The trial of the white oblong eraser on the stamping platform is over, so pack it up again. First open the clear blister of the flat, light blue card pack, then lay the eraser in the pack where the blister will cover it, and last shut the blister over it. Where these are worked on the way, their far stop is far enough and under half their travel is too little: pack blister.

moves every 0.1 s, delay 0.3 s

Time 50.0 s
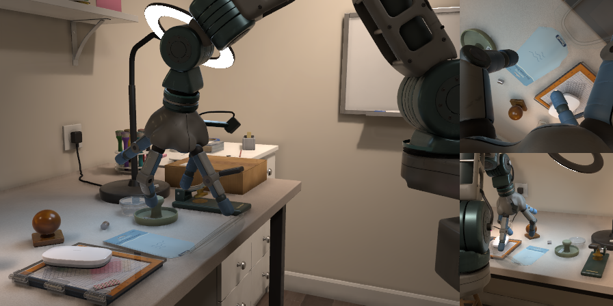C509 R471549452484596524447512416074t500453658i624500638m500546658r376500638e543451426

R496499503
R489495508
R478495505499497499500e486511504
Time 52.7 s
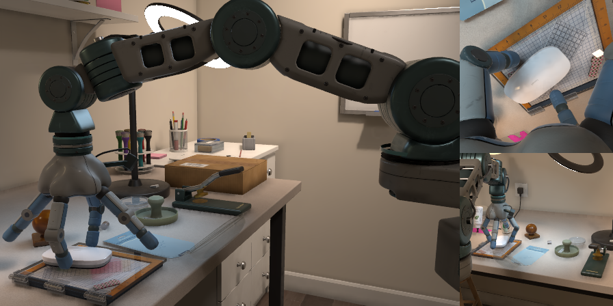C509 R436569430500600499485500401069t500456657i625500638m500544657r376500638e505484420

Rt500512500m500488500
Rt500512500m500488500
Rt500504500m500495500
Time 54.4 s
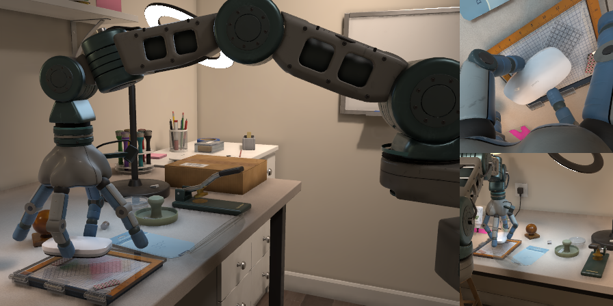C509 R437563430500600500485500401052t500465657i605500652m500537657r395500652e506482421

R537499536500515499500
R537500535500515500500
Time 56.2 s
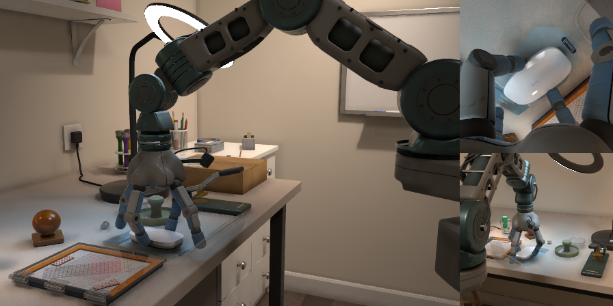C509 R464571457500600500447500415052t500465657i598500656m500537657r402500656e524469438

Rt500497500m500503500
R500500500t500496500m500504500
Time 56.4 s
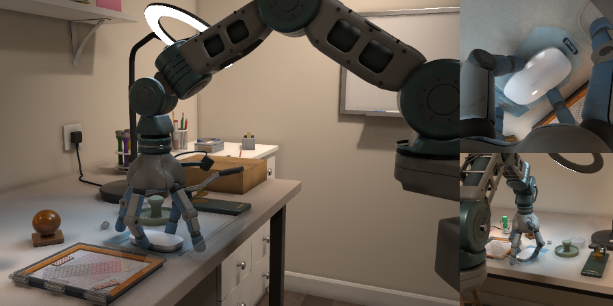C509 R464572457500600500447500415053t500465657i598500656m500537658r402500656e523470438

hold
Rt500497500i509500496r491500496
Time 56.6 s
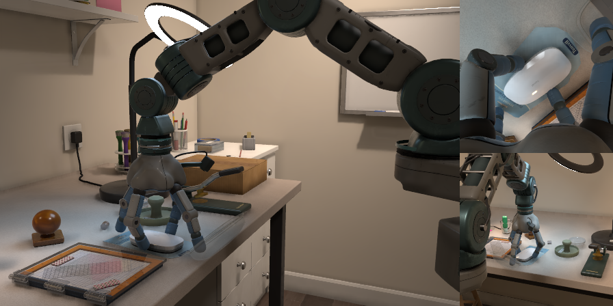C509 R464572457500600500447500415055t500464657i598500656m500538658r402500656e523470438

Ri517500490r483500490
Ri518500489r482500489
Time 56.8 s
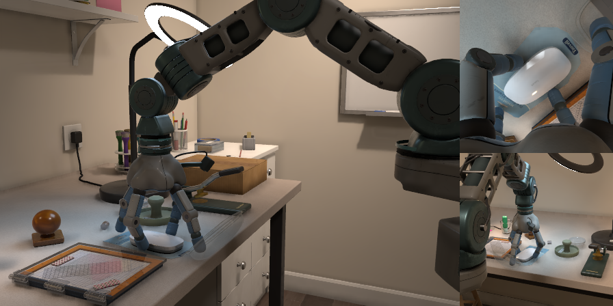C509 R464572457500600500447500415059t500461657i598500656m500540658r402500656e523470438

Rt500499500i514500490r486500490
Ri512500491r488500491
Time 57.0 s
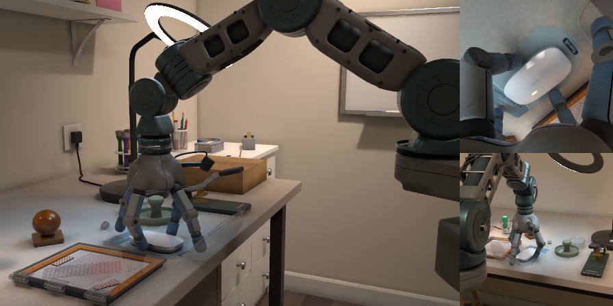C509 R464572457500600500447500415063t500460657i605500652m500541658r395500652e523470438

Ri508500493r492500493
Ri506500495r494500495
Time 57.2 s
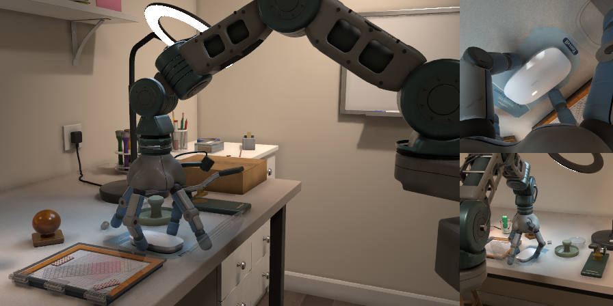C509 R464572457500600500447500415063t500459657i613500647m500541658r387500647e523470438

R500498500t500495500m500505500
R500488500
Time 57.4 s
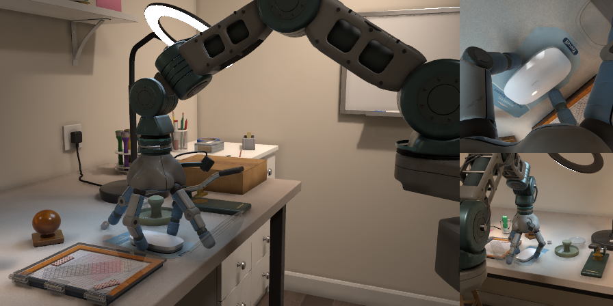C509 R464572457500600500447500415064t500459657i620500642m500541658r380500642e523470438

R501476499501499500500i501500499r499500499e509491498
R503463497505499503500
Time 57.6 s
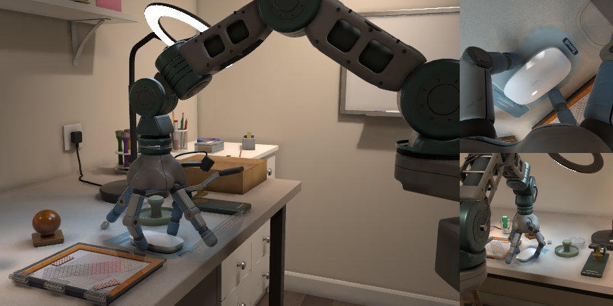C509 R464572457500600500447500415064t500459657i623500639m500541658r377500639e523470438

R506454495509500506500
R510450491513500508500
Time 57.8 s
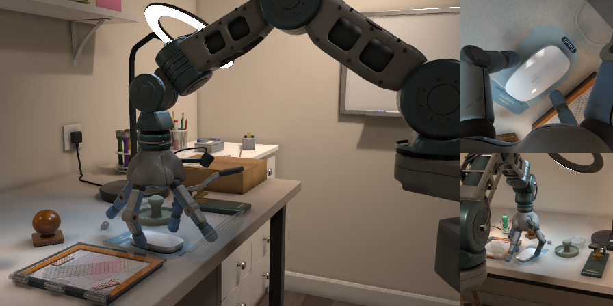C509 R464567457500600501448500415072t500454657i623500639m500546658r377500639e525468438

R514452488515499509500
R524461483514499511500
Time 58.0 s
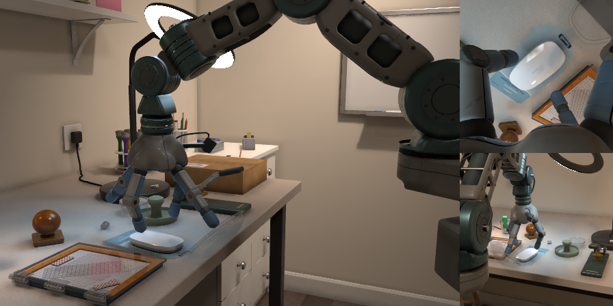C509 R465557456495600507448503415073t500454657i624500638m500546658r376500638e531461434

R532472478512499512500
R531482480509498510500
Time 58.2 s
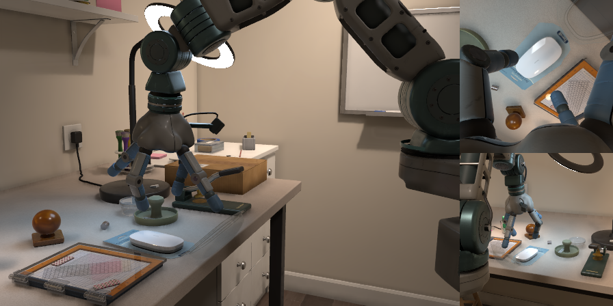C509 R467549455490598515448507415073t500454657i624500638m500546658r376500638e535457432

R523490485506498507500
R512496492503499504500
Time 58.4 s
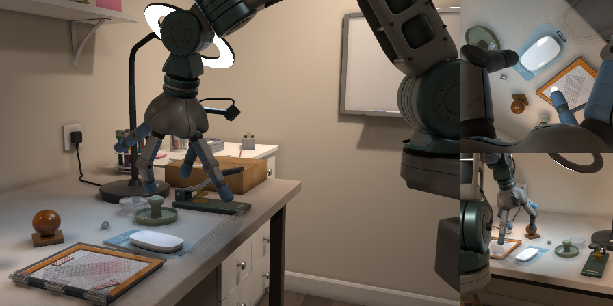C509 R473542451481595524447511416073t500454657i624500638m500546658r376500638e545449427

hold
hold
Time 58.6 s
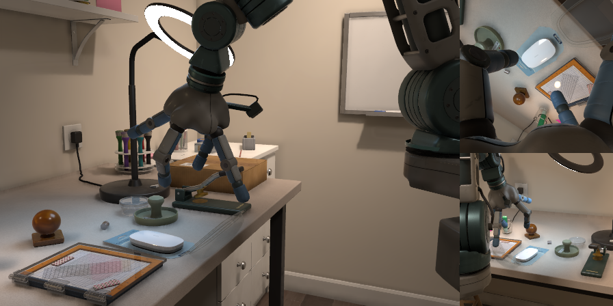C509 R479538447473592530448512415073t500454657i624500638m500546658r376500638e556444424

hold
hold
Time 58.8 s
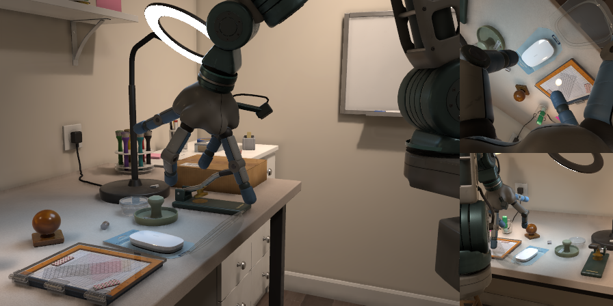C509 R481537446470590531448512415073t500454657i624500638m500546658r376500638e561443423

R503511497
R505524495
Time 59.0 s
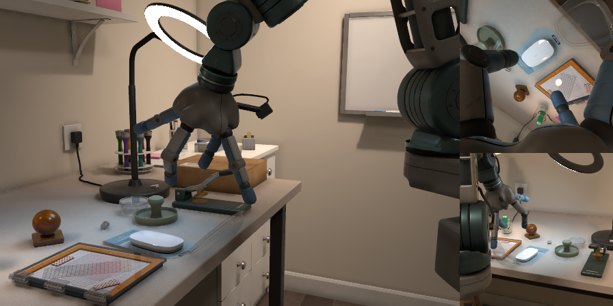C509 R481538446471590531448512415073t500454657i624500638m500546658r376500638e561443423

R506532495
R505533496
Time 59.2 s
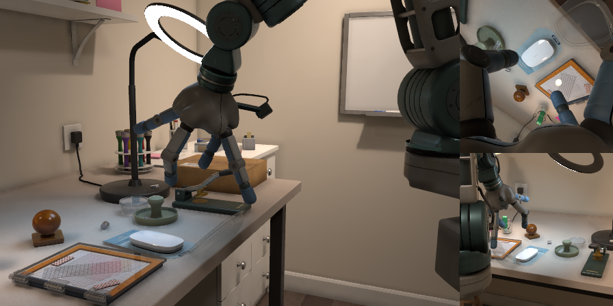C509 R481539445471591531448512415073t500454657i624500638m500546658r376500638e560443423

R500524499
R495511503
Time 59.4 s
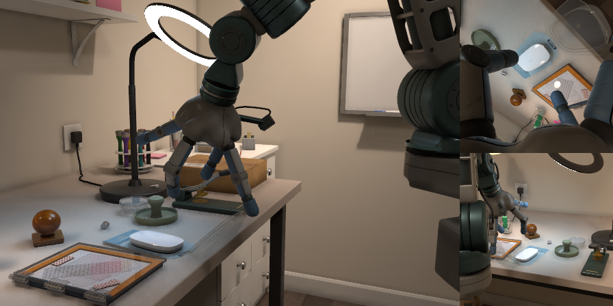C509 R482544444471590531448512416073t500454657i624500638m500546658r376500638e559443423

R492497506
R489487507
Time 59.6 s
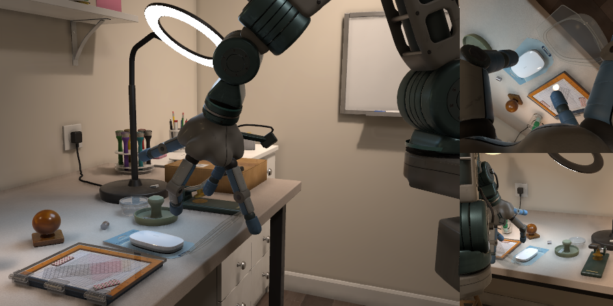C509 R483551444471591531448512415073t500454657i624500638m500546658r376500638e556445422

R486481508
R483479511
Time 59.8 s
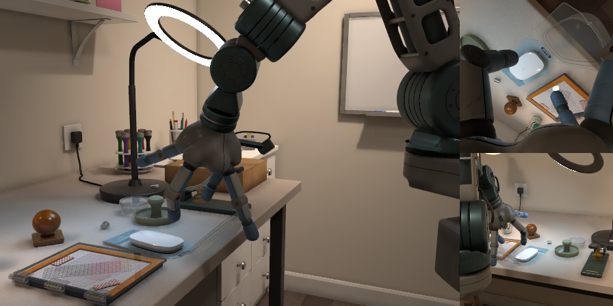C509 R481552445471591531448512416073t500454657i624500638m500546658r376500638e553446422

R478479514
R474479516e489506506
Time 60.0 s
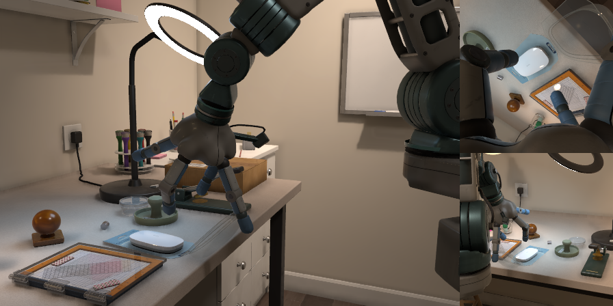C509 R479549446471591531448512415073t500454657i624500638m500546658r376500638e553446423

R470480518501500501500e486508506
R467481521502500503500
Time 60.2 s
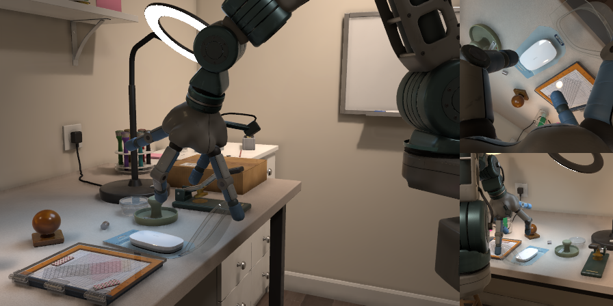C509 R473543450471591531448512415073t500454657i624500638m500546658r376500638e552446424

R463485522503500505500
R461490523503500505500
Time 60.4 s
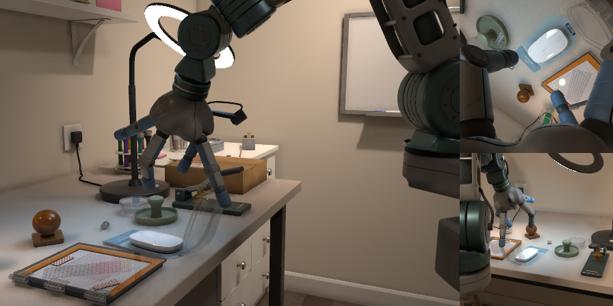C509 R469540452471591531448512415073t500454657i624500638m500546658r376500638e551447424

R461498524503500505500
R461506523503499504500
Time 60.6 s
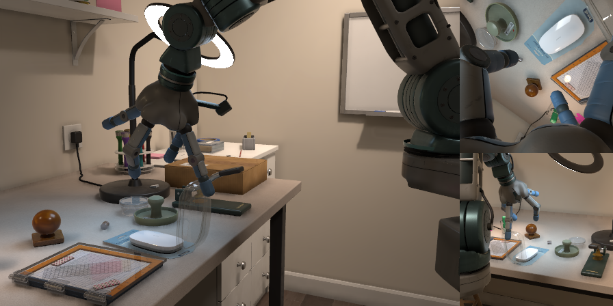C509 R461536457469590532448512416073t500454657i624500638m500546658r376500638e547449426

R464515521502499503500
R469521519
